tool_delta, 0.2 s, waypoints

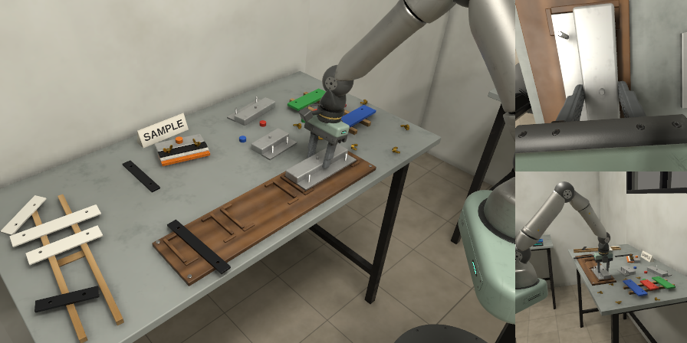R 166 726 1003, -15 98 -12, -65 0 76, 47. Camera 768, 0 61 79, 100 0 0

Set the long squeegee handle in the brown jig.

R499501501500500500490
